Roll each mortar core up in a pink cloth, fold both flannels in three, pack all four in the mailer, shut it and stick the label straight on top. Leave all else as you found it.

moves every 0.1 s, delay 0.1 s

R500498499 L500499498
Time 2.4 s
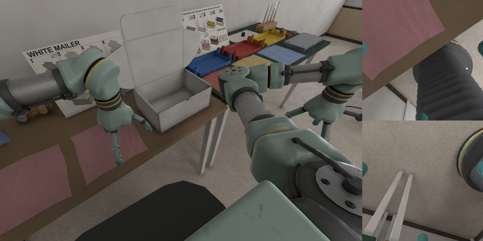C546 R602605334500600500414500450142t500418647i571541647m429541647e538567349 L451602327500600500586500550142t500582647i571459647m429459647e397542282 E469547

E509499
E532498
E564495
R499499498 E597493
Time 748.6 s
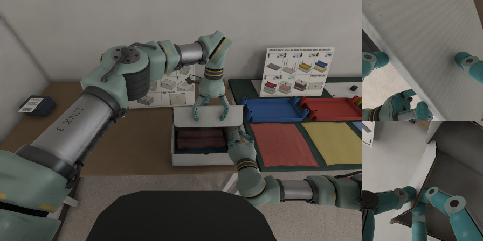C550 R555631345504517598400497505004t500482644i504496645m494497645e618602276 L526614356500598480499520598092t500553647i547471647m454473646e471549324 E500550

hold
Li497506500m501502500
Rt500507497i485495491m515495492 L498500500500500499500m501502500
R499499499500499499500t500499500i499500500m501500500 L498501501499500499500
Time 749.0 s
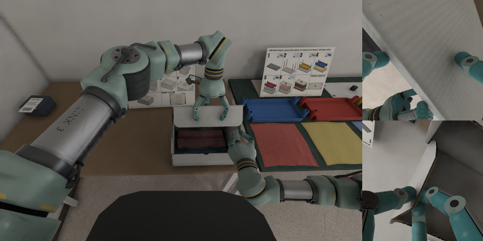C550 R555631345504517598400497505004t500482644i504496645m494497645e618602276 L526614356500598480499520598091t500553647i547472647m454473647e471549324 E500550

R500500498501498499500t500499500i501501500m499501500 L498502501497500500500i496506500m501502500
R501500498501498499500t500498499i502501499m498501499 L498502502496500500500
R501500498501498499500t500499499i502501499m499501499 L499502501495500500500
R501500498500498499500 L498502501495500499500
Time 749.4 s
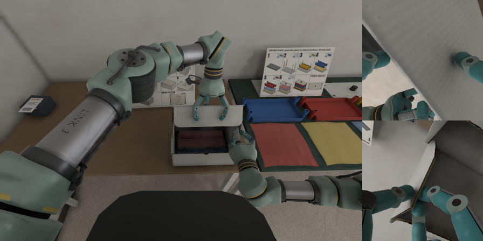C551 R556633343503516599400498503008t500479644i506497646m492498646e620602274 L527616354500597476498524597090t500553647i546473647m454474647e474551321 E500550

R501500498500498499500 L498502500496500500500
R501499498501498499500t500501500 L498501500497500500500
R501499497501498499500
R501499497 L498500500499500499500i496505500m500501500
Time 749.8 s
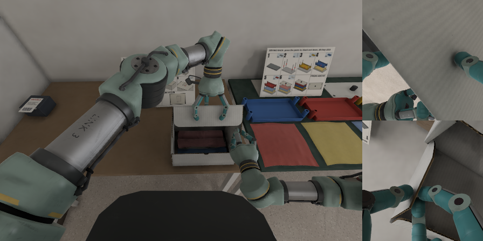C550 R556632345501516599400499501010t500478644i507498645m491498645e620600275 L526615356500595470498530595090t500553647i546474647m455474647e479552321 E500550

R501499497500499499500 Li496505499
R501498498
R502498497 L498501499500501500500
R502498496500499500500t500502499
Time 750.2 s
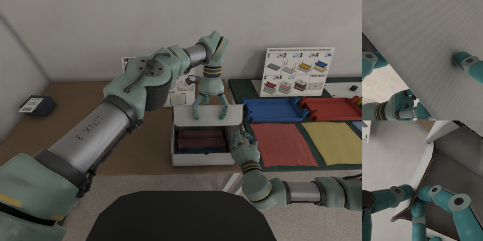C550 R556632344500516599400500500010t500478644i507498645m491498645e621599275 L526615357501595469498531595090t500553647i546474646m455474647e482553320 E500550

R503499494 Li496505500
R503499493 Lm499501499
R503498492
R502497491
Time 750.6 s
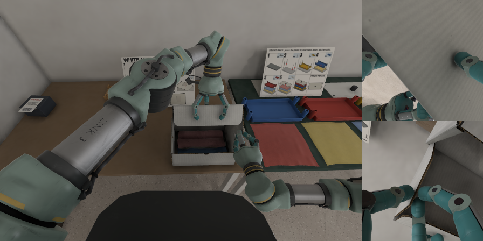C550 R558632342499516599400500499009t500479644i507498645m491498645e623598273 L526615357500595469499531595090t500553647i546474646m455474646e484553319 E500550

R502497488500499499500 Lt500500499i495505500
R501497484
R501496481t500502500 Li495505501m499501501
R500495479t500503500i501502500m499501500e504499493
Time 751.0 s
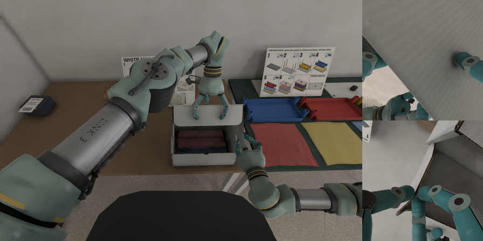C551 R559632336498516599400501498008t500480643i507498645m491499645e625599269 L527617355500595469498531595090t500553646i546474646m454474646e484555317 E500550

R505494481t500502502i508508501m493507501 Lt500500501
R514492483500500499500t500502502i508509501m493509501
R524491487499500499500t500501502i507508501 L498500498
R529490490498500499500m497505501 Lt500499500i496505500
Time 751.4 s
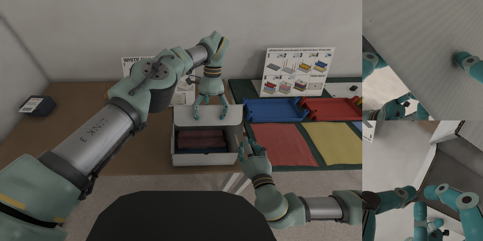C551 R562631330498516599400501497015t500483645i514505646m486505646e628597266 L527617355500595468498532595090t500554647i545474647m454474647e484555317 E500550

R531490493498500499500t500499501
R532490494498500499500i500501500 Lm501500500
R529491495498500499500i500501500 Lm501500500
R524493496498501499500 Li497504500m500501500
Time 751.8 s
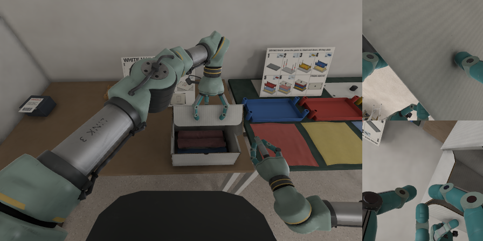C550 R573626329498519598400502498019t500482646i516508646m484509647e635586260 L526615357500595469499531595090t500553647i545474647m454474647e484553319 E500550

R516495497 Lm500501500
Lt500499500
R502498499
hold
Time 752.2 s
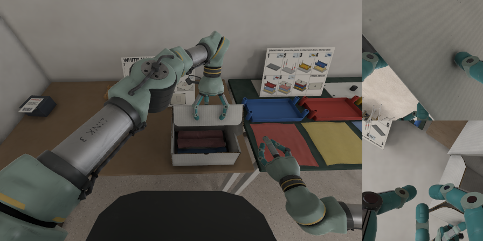C550 R578625329499520598400503498020t500482646i516509646m484509647e638579256 L526615357500595469499531595090t500553647i545474647m454474647e484553319 E500550

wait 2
Li497504499m500501500
R500499500 Lm500501500
Lm500500499
Li498504500m500499500
R499499500 Lm500500501
hold
Lt500499500m500501500
hold
L497502496502500500500
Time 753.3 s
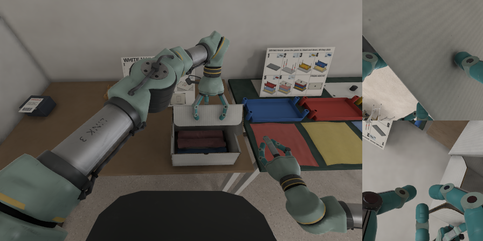C550 R579625329499520598400503498020t500482646i516509646m484509647e638579256 L526616357500595469499531595090t500553647i546473646m454473647e483553319 E500550

L497504493504500500500
L497507489507500500500
L497508486509500499500t500499500
L498510485511500499500i498504501
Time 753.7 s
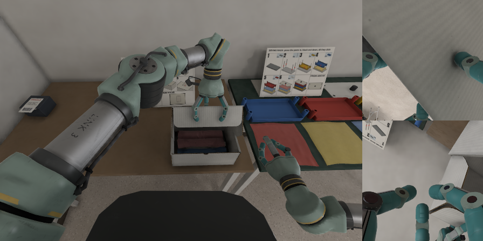C550 R579625329499520598400503498020t500482646i516509646m484509647e638579256 L526617356500596472498528596090t500553647i545474646m454473647e476552322 E500550

L498510485511500499500m501501500
L499511486511500499500i499504501
L499512487511500499500t500498500
L499513488511500499500
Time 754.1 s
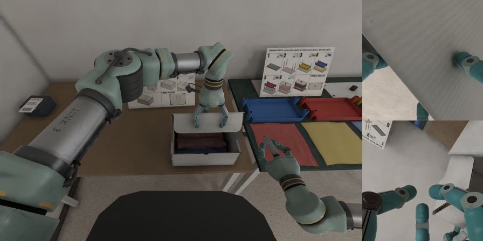C550 R579625329499520598400503498020t500482646i516509646m484509647e638579256 L526620351500599485498515599090t500553647i545474647m454473647e465552325 E500550

L498513488511500499500
L498513489511500500500i499504500
L498513489511501500500i500504500
L498514490511501500500
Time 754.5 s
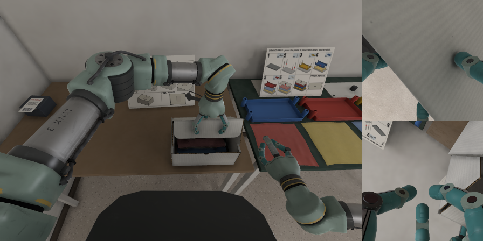C550 R579625329499520598400503498020t500482646i516509646m484509647e638579256 L526625347500600498498502600090t500553646i545474647m454473647e460553326 E500550

L498515490511500499500
L498515491511500499500
L498515491511500499500i501504500
L498515492511500500500
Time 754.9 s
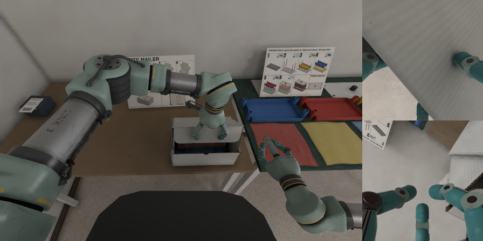C550 R579625329499520598400503498020t500482646i516509646m484509647e638579256 L526630344500599511498489599089t500553646i545474647m454473647e458555327 E500550

L499515492511501500500
L499513494509501500500
L499510495507501499500i501504500
hold
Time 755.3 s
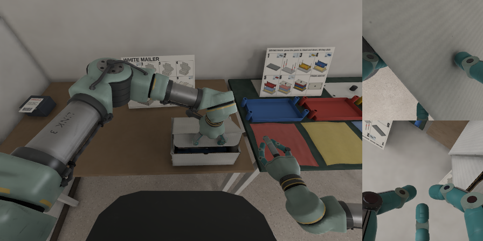C550 R579625329499520598400503498020t500482646i516509646m484509647e638579256 L526635342500597523499477597090t500553646i545474647m454474647e459557326 E500550

Li501504500
L498500500501500500500
Lt500498501
hold
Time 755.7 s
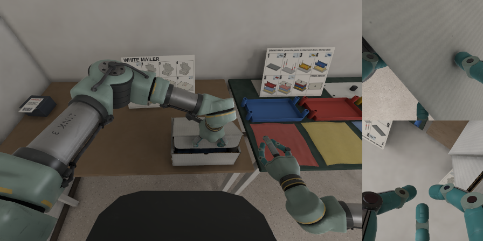C550 R579625329499520598400503498020t500482646i516509646m484509647e638579256 L526636341501596527499473596090t500553646i545474647m454474647e459558326 E500550

Li502503499
L498501500502500500500t500497500
L498503500503500500500
L498506499504501500500i501504500
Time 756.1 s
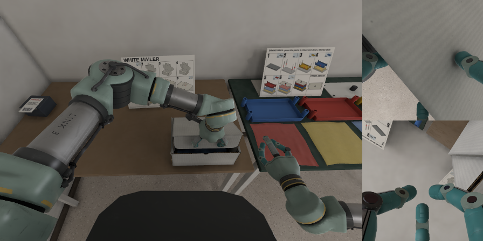C550 R579625329499520598400503498020t500482646i516509646m484509647e638579256 L526636341501596527498473596090t500554647i546473646m454473647e459558326 E500550

L498508498505501500500
L498510497506501500500i501504501
L499510496507500500500t500497499m499501500
L499510497507500500500
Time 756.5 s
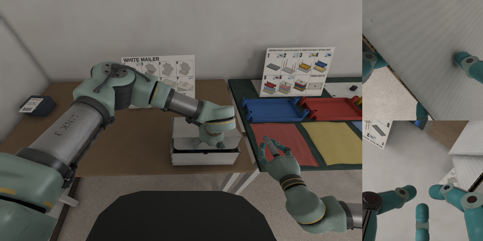C550 R579625329499520598400503498020t500482646i516509646m484509647e638579256 L526639341501594533499467594090t500553647i546473646m455473647e460559326 E500550

L499509497506500500500
L499508498
L499506498500501500500
L498503498496501500500
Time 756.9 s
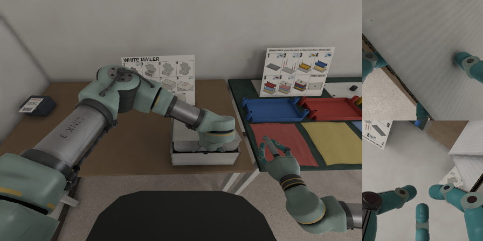C550 R579625329499520598400503498020t500482646i516509646m484509647e638579256 L526642340500592539498461592090t500553646i547474647m454473647e461561326 E500550

L498501498492500500500i500504500
L498500499489500500500
L499500499488500500500t500495501i499504500
L499501500488500500500
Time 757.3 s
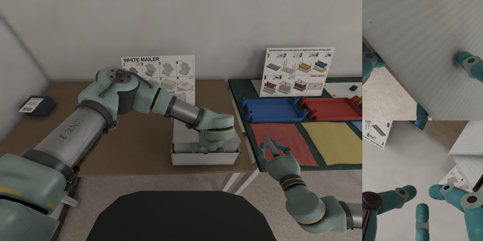C550 R579625329499520598400503498020t500482646i516509646m484509647e638579256 L526643339500594533498467594092t500554646i547473647m454473647e460562326 E500550

L499501500488500500500
L498501500487501500500m500502500
R499499499 L498501501487501500500
L498502501487500500500m500503500
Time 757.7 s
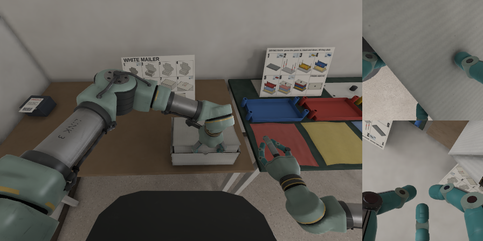C550 R579625329499520598400503498020t500482646i516509646m484509647e638579256 L526643339500598520499480598091t500553647i547473647m453472647e459563326 E500550

L499502501487500500500i498505500
L499503501487500500500m501503500
L499503501487500500500
L499504501488500499500
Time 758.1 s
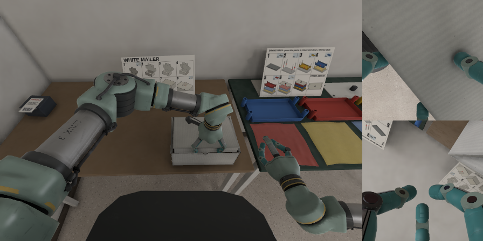C550 R579625329499520598400503498020t500482646i516509646m484509647e638579256 L526644339500600506499494600091t500552647i546473647m453473647e459565326 E500550

L499503502488500499500t500497500i498505499
L499503501489500499500
L499501500492500500500t500499500m500499500
L499500499495500500500i501498500
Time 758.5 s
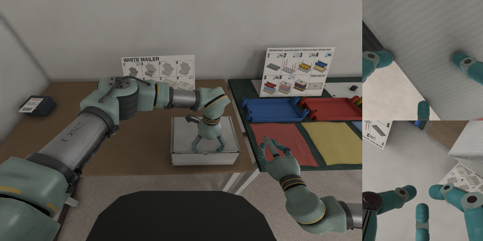C550 R579625329499520598400503498020t500482646i516509646m484509647e638579256 L526645339501600492498508600086t500550647i545477646m454475647e460567325 E500550

Lt500501500i501496501
Lt500502500m500499500
Li501498500
Lt500503500
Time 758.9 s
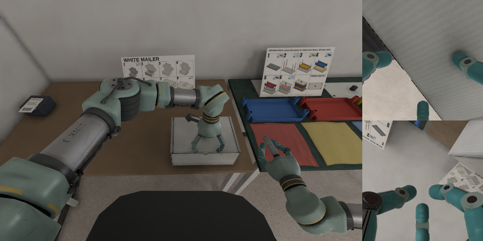C550 R579625329499520598400503498020t500482646i516509646m484509647e638579256 L526646339501599488498512599088t500550647i546474647m454474647e461568324 E500550

L499500499
L499501499t500503500
L499502499t500504500
L499503499
hold
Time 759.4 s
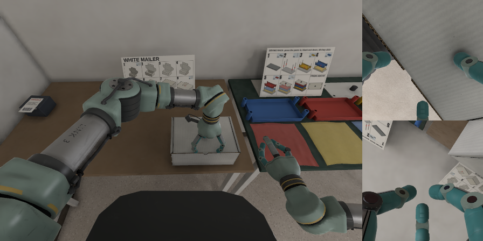C550 R579625329499520598400503498020t500482646i516509646m484509647e638579256 L526646339501599488498512599089t500552646i546474647m454474647e461568324 E500550

L498501499t500503500
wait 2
L499499499
L499498499
L499496499501500500500
L498494499502500500500
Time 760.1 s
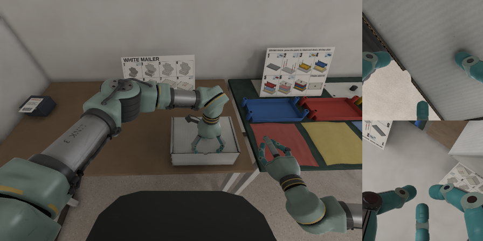C550 R579625329499520598400503498020t500482646i516509646m484509647e638579256 L526647339501599488498512599090t500554646i546474646m454474647e461569324 E500550

L498494497505500500500t500499500
L499495495508500500500
L499497493509501500500
L499498492509500500500t500499500
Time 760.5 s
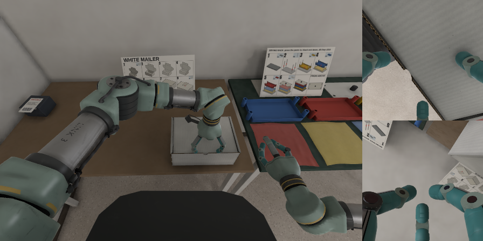C551 R579625329499520598400503498020t500482646i516509646m484509647e638579255 L526645338500600494499506600090t500554646i546474646m454474647e460567325 E500550

L499499493507500500500
L499499495505500500500
L499499497
hold
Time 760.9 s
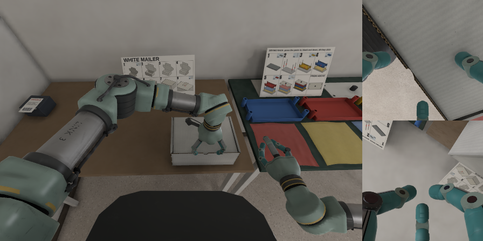C550 R579625329499520598400503498020t500482646i516509646m484509647e638579256 L526645337500600502499498600090t500553646i546474646m454474647e459566325 E500550

hold
L499499497503500499500
L499500495506500499500
L499502493509500500500
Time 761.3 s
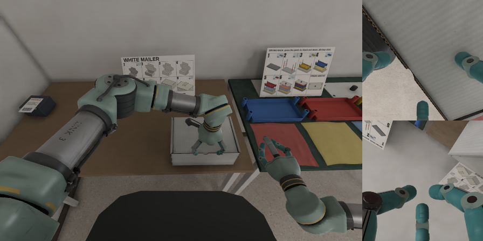C550 R579625329499520598400503498020t500482646i516509646m484509647e638579256 L526645336501600505499495600090t500553646i546474646m454474647e459566325 E500550

L499504493512500500500
L499507494513500500500
L499508496513500500500
L499509498511500500500
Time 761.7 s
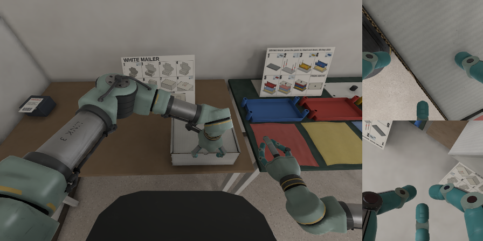C550 R579625329499520598400503498020t500482646i516509646m484509647e638579256 L526648335501598519499481598090t500553646i546474646m454474647e459566325 E500550

L499507500509500500500
L500504502
L500501505
L500500508
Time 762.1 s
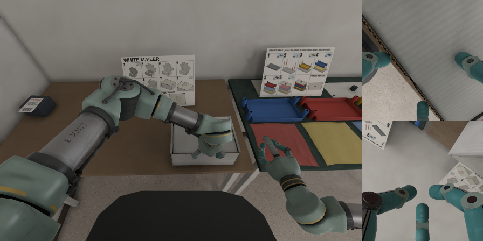C550 R579625329499520598400503498020t500482646i516509646m484509647e638579256 L526650336501596528499472596090t500553646i546474646m454474647e461567325 E500550

L501499509
L502499510
L503499510
L504499510
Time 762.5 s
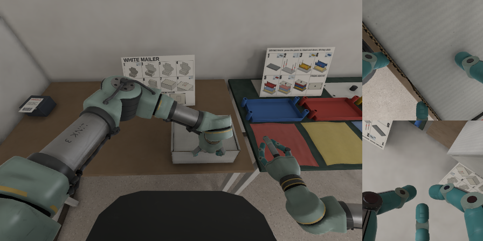C550 R579625329499520598400503498020t500482646i516509646m484509647e638579256 L527650339500596528499472596091t500553646i546472646m454473647e461567325 E500550

L504499509i499502500
L505499509m499501500
L505499509m500501500
L504498507i499503501
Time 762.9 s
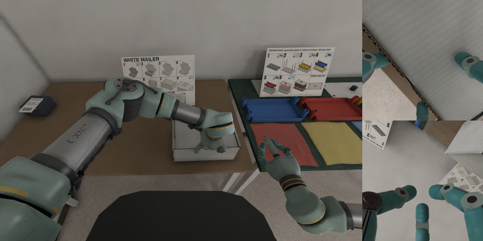C550 R579625329499520598400503498020t500482646i516509646m484509647e638579256 L529650343500596528499472596091t500553646i547472646m454473647e463568324 E500550

L503498505i498503501
hold
L500499501i497504500
hold
